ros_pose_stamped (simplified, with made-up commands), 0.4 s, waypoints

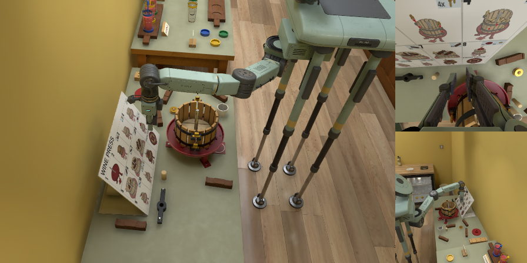R 769 371 201, 2 -1 -100, -6 -100 1, 21. Base. Camera 623 1274 1180, -3 -67 -74, -100 -2 6
pose: {position: {x: 0.7690, y: 0.3711, z: 0.2014}, orientation: {x: 0.999, y: -0.032, z: 0.009, w: 0.005}}
gripper: {position: 0.0205}
base: {forward: 0.0000, left: 0.0000, turn_left: 0.000}

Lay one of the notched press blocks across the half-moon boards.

pose: {position: {x: 0.7726, y: 0.3732, z: 0.1963}, orientation: {x: 1.000, y: -0.020, z: 0.015, w: 0.000}}
base: {forward: -0.0006, left: 0.0003, turn_left: 0.000}
